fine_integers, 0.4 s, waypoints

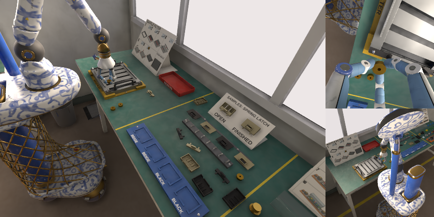R 372 -66 100, 1 -1 -100, 99 -11 1, 20, tips 0 -19 146, 15 9 146, -16 9 146. Base. Camera 148 -963 677, 42 63 -66, 85 -52 6
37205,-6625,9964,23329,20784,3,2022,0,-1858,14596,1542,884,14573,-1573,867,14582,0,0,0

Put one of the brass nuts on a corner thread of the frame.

36026,8166,9930,18465,25325,142,524,0,-646,14060,68,40,13761,-142,-79,13781,-13,-15,0
